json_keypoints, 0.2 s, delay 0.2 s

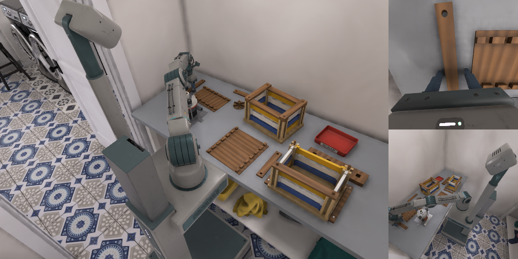R 580 496 13, 0 0 -100, -1 -100 0, 54. Base. Camera -327 -549 975, 47 55 -69, 67 -73 -13
{"arm": {"points": [579.4, 495.7, 132.8, 580.4, 533.0, 12.9, 579.2, 459.1, 12.7]}, "base": [0.0, 0.0, 0.000]}

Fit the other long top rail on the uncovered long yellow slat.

{"arm": {"points": [579.6, 495.4, 132.6, 580.2, 510.2, 12.6, 579.7, 481.2, 12.6]}, "base": [-0.2, 0.0, 0.000]}
